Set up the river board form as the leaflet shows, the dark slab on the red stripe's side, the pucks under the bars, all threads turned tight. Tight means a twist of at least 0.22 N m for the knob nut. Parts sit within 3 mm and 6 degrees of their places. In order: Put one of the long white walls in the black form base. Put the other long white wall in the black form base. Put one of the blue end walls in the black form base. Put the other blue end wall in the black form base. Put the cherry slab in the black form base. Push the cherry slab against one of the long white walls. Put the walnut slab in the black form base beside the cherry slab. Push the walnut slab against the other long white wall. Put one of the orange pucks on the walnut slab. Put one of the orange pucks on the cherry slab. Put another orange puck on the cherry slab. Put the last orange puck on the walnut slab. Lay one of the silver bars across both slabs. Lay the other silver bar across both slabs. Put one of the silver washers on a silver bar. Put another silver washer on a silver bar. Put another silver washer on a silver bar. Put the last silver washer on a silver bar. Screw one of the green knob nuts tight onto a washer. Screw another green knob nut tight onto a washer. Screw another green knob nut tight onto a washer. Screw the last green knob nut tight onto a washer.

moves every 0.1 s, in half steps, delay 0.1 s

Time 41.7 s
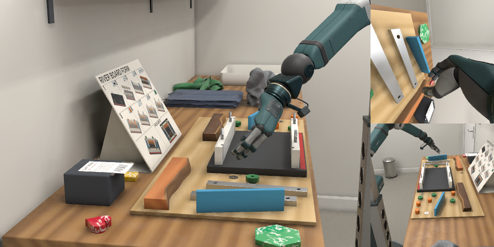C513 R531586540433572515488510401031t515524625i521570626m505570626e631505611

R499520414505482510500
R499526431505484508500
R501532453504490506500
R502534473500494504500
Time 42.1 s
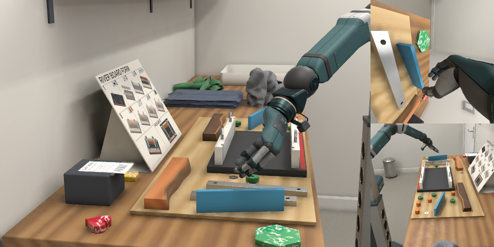C513 R530591523427568510500514401031t515524625i521570626m505570626e628516602

R503522486
R502508494
hold
hold
hold
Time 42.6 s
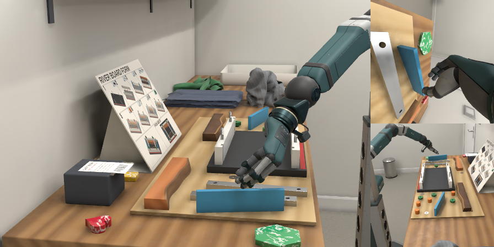C513 R530595520426566508501514401031t515524625i521570626m505570626e627520599

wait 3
R502518501
R502534501
R500542500
R500538500
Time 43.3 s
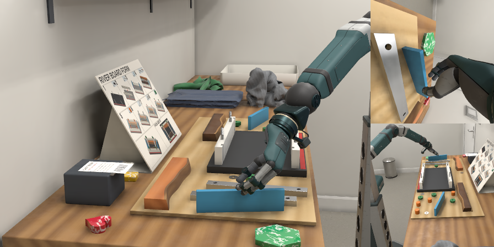C513 R530599520426566508501514401031t515524625i521570626m505570626e626521599

R500532500
R500522500
R500512500
hold
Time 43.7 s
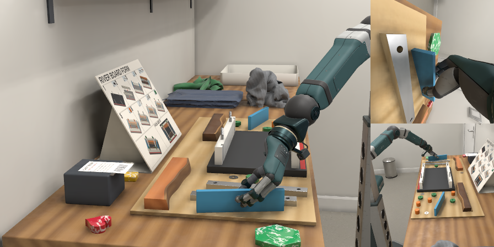C513 R530606520426566508501514401031t515524625i521570626m505570626e625525597

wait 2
Rt500505500i500494500m500494500
hold
Rt500505500i500494500m500494500
Rt500505500i500494500m500494500
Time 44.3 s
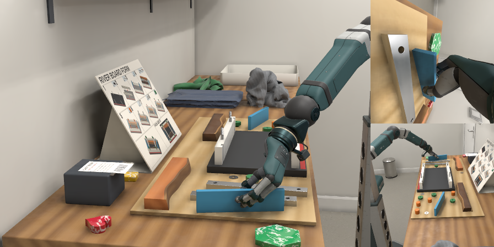C513 R530606520426566508501514401024t516527625i521566626m505566626e625525597

Rt500504500i500494500m500494500
Rt500504500i500494500m500494500
Rt499505500i500493500m499494500
Rt499505500m499494500
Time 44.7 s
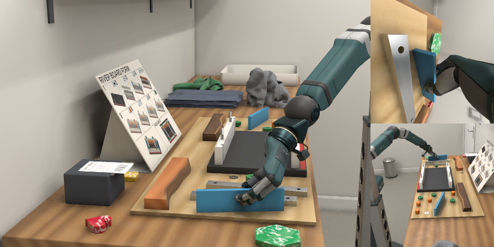C513 R530606520426566508501514401013t516532625i521559626m505559626e625525597

Rt499500500i500499499m500494499
Rt500505498i500495498m500498498
Rt501511497i500492497m501498498
Rt502516495i499490497m500497498
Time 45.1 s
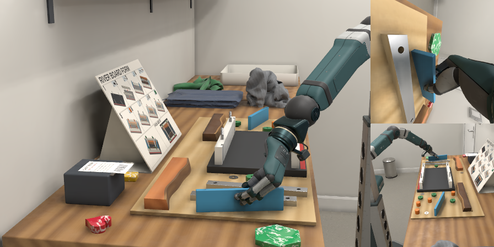C513 R530606520426566508501514401009t515532625i521557626m504555626e625525597

R500488500t502516495i499489496m500495498
R500468500
R502444505
R504428512
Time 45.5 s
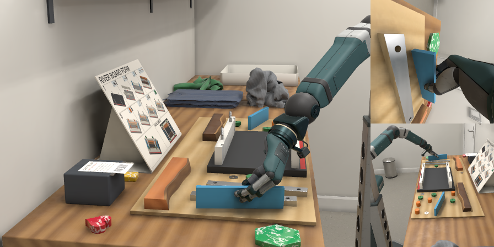C513 R530603520426566508501514401007t515534624i521556626m504556626e625523598

R506426528500502500500
R508436546500504500500
R512448564500506500500
R515458583501508498500
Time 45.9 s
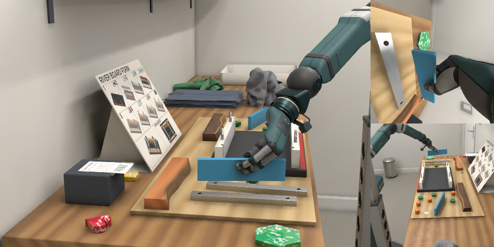C513 R531588526426566509500514401007t515534624i521556626m504556626e629513603

R517466596501510498500
R517472601500510500500
R517474601500510500500
R516476594501510498500
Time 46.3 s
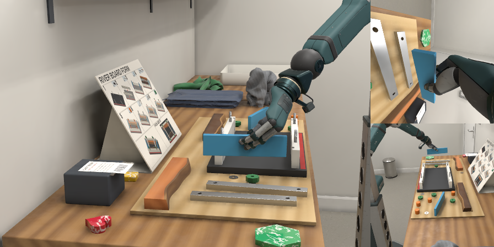C513 R535581545426566514493513401007t515534624i521556626m504556626e636500614

R513480584501510498500
R509482576501510498500
R509484566501508498500
R507486554500508500500
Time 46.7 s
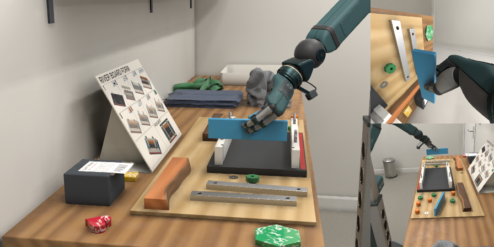C513 R539576563428566520486514402007t515534624i521556626m504556626e643491623

R505490538
hold
hold
hold
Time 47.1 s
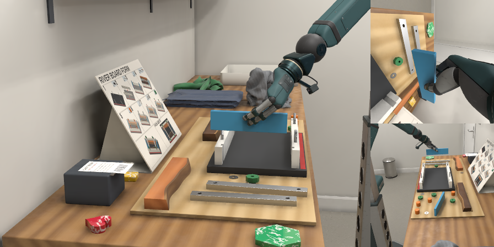C513 R540574571428566522482514403007t515534624i521556626m504556626e646488627

R499500502
hold
hold
B495500500
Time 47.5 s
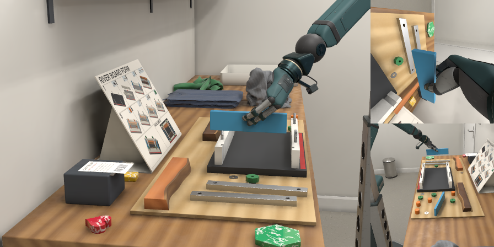C513 R540574571428566522482514403007t515534624i521556626m504556626e646488627

B487500499
R500498504500500500500 B477500498
B468500498
B460500497
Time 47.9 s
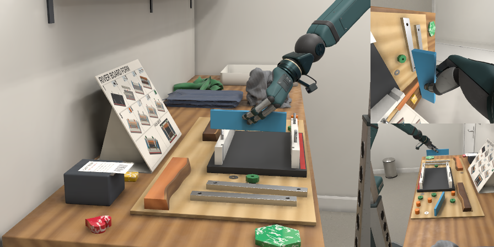C513 R541574577429566523482514403007t515534624i521556626m504556626e647489633

B453500497
B446500496
B441500495
B437500494
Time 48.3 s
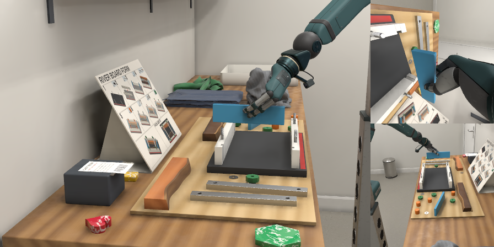C513 R544574598429566523481514403007t515534624i521556626m504556626e650489652

B433500494
B430500494
B430500494
B431501494
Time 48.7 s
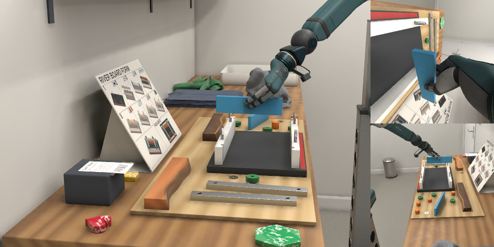C513 R548574628429566524480514403007t515534624i521556626m504556626e655489681

B433501495
B436500497
B441500497
B447500496
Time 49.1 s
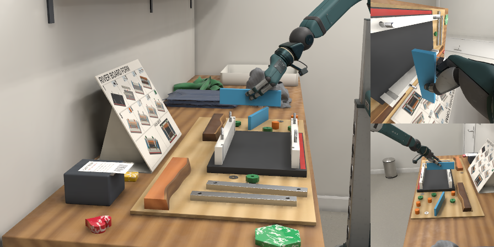C513 R553574659430566525478514403007t515534624i521556626m504556626e661489710

Rt501514495m501494497 B453500496
B461500497
B469500497
B478500498
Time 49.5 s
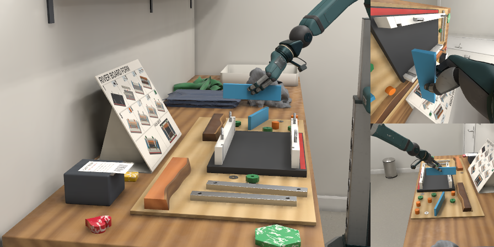C513 R557574681430566526477514404007t515534624i521556626m504556626e665489731

R499500497 B487500499
hold
hold
hold
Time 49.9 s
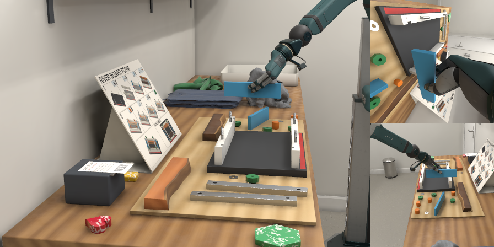C513 R558574688430566526477514404007t515534624i521556626m504556626e667489737

hold
R507504481498498499500
R516512459496496500500
R520518441494494500500
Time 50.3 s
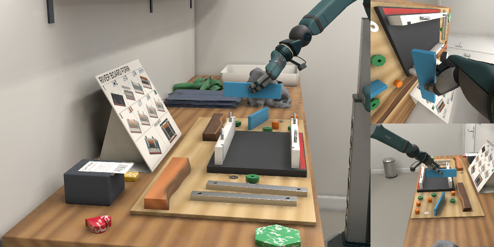C513 R558574686430567526477513404007t515534624i521556626m504555626e666489736

R522522436494492500500
R523528440494494500500
R519534451494494500500
R512536468
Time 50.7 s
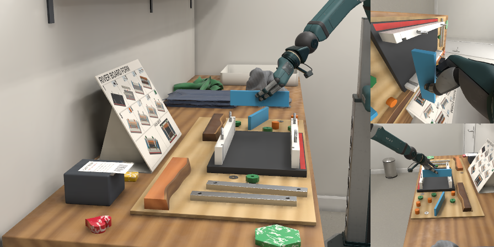C513 R563580673429568519482509402007t515534624i521556626m504556626e665491732

R506534483
R505522493
hold
hold
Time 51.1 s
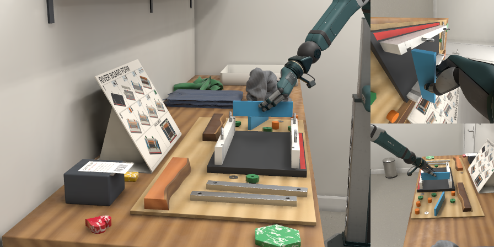C513 R564586669429568517484508402007t515534624i521556626m504556626e663493728

hold
hold
hold
R499498502
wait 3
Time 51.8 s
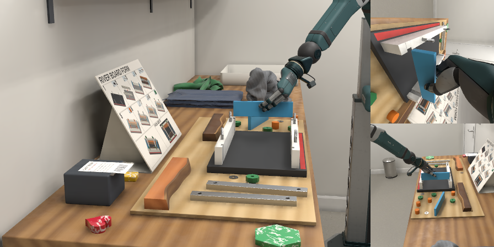C513 R564586669429568517484508402007t515534624i521556626m504555626e663493728

R500500500499500502500
R500500500497500501500
R500502500497502501500t502514496
R500504500
R500508500
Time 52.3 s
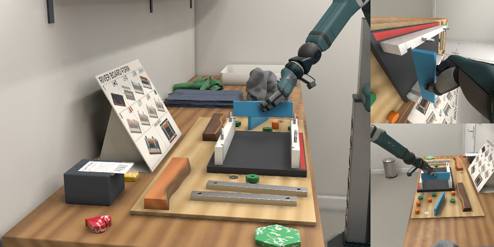C513 R564587669428568517483506402007t515534624i521556626m504555626e662493728

R500508500
R500508500
R500508500
R500508500
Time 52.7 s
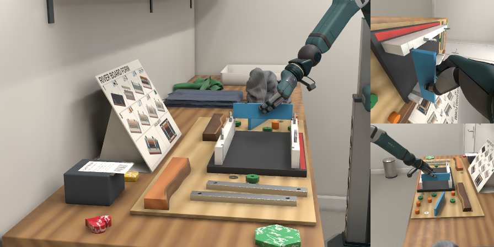C513 R564588669428568516483506402007t515534624i521556626m504555626e662494728

hold
hold
hold
R502516501
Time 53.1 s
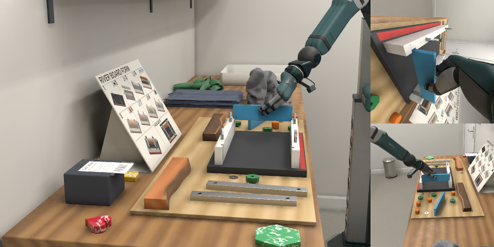C513 R564589669428568517483506402007t515534624i521556626m504555626e661495728

R500534500
R498542499
R500540500
R500532500500500500500
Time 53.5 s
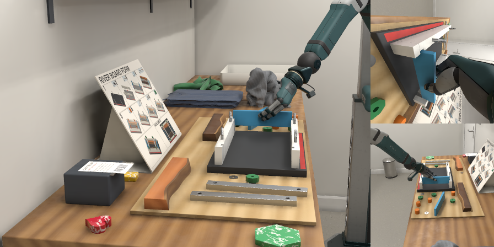C513 R564595669428568517483506402007t515534624i521556626m504555626e659497726

R500526500
R500512500
hold
hold
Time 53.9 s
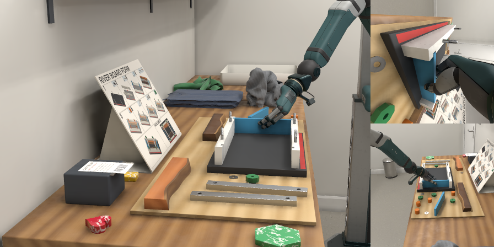C513 R564601669428568517483506402007t515534624i521556626m504555626e656499724

Rt502511497i499493498m500496498
R500500500t501504499i500498499m500499499
Rt500499500i500501500m500501500
Rt500497500i500503500m500503500
Rt500495500i500505500m500505500
Rt500489499i500513499m500513499
Rt500493500i500510500m500511500
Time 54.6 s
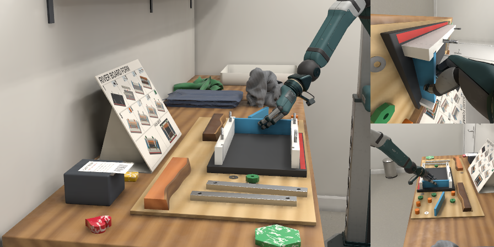C513 R564601669428568517483506402013t515531625i521559626m504558626e656499724

Rt500496500i500507500m500507500
Ri500501500
Rt500501500
R500496500
R500478500
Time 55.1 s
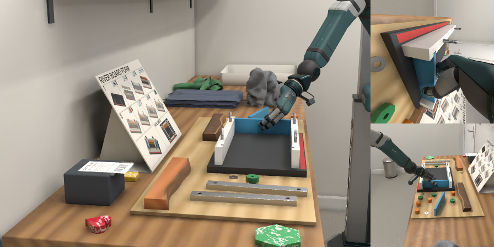C513 R564601669428568517483506402030t515524624i521569626m504569625e656499724

R501452503498502499500
R501424509493508495500
R500412522485516488500
R499434536475528482500
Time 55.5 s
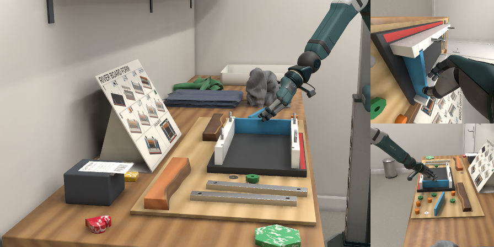C513 R564591669430569517481504402029t515524624i521569626m504569625e661495728

R499466547468538477500
R497486552464542476500
R496494554464544476500
R498498555464542478500
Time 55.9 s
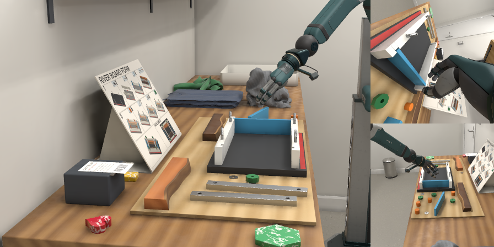C513 R565582678446583516456488411029t515524624i521569626m504569625e666490734

R498498555463544479500
R500498556463544479500
R500498556463544479500
R500498556462544481500
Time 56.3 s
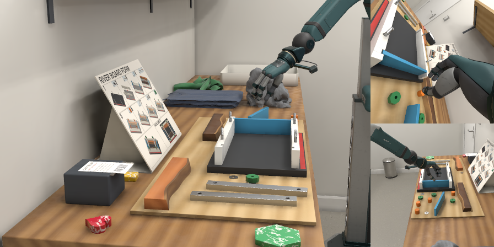C513 R566582689465593505427476436029t515524624i521569626m504569625e668488739

R499500558462544481500
R499500558462544481500
R499502558463544484500
R501500558463544486500
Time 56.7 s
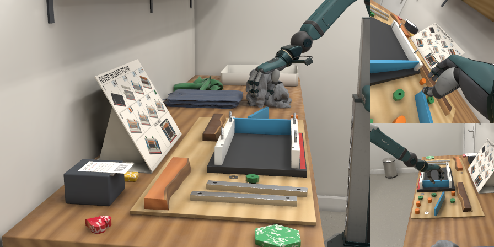C513 R566582700477597487408474471029t515524624i521569626m504569625e670486744

R503500559461546485500
R504502557461546485500
R502504556462544488500
R501504554466540489500
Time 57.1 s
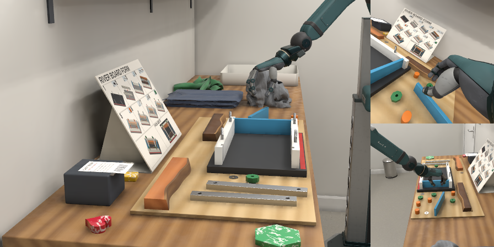C513 R567582711480592466402483511029t515524624i521569626m504569625e672484748

R503508548469538490500
R504526540473532492500
R502544533478526496500
R500550522488516498500
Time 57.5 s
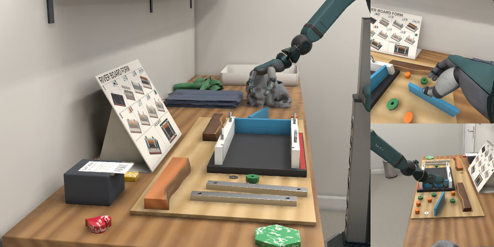C513 R568584721475583451409496540029t515524624i521569626m504569625e672484750

R500546511494506498500
R500528504
R499510502500500500500
hold
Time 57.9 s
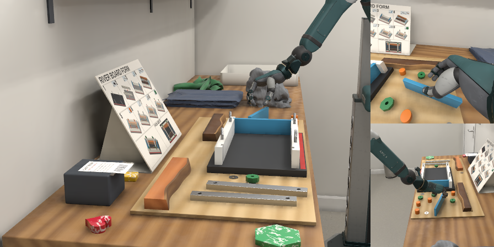C513 R568594723472581448412500547029t515524624i521569626m504569625e666487750

hold
R499516502t500499500i500501500m500501500
R501532503
R501540503
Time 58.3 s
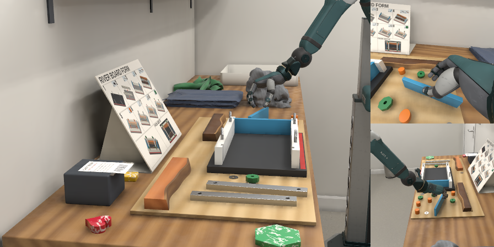C513 R568596723472581448412500547030t515524624i521569626m504569625e665487749

R499538502
R500532500
R500524500
R500512500
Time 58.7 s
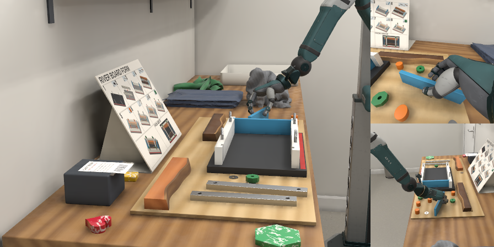C513 R568603724472581448412500547031t515524624i521570626m504570625e659490748

hold
hold
Rt500505500i500494500m500495500
hold
Rt500505500i500494500m500495500
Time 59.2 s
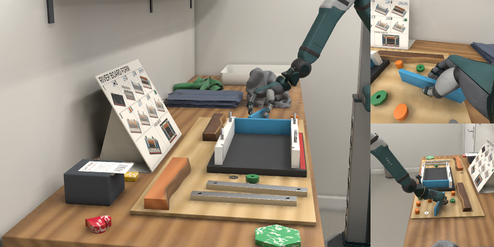C513 R568604724472581448412500547027t515526624i521567626m504567625e658491748

Rt500505500i500494500m500495500
Rt500504500i500494500m500495500
Rt500504500i500494500m500495500
Rt500504500i500494500m500495500
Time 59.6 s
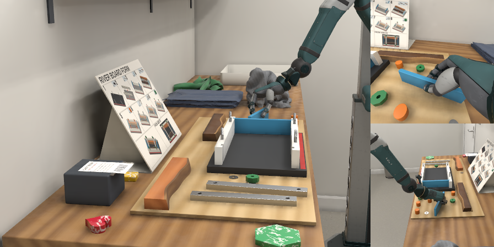C513 R568604724472581448412500547014t515531624i521559626m504561625e658491748

Rt500504500i500494500m500495500
Rt499500500i500499500m500495500
Rt500502500i500498499m500499500
R500502500t500507498i500494498m500499499
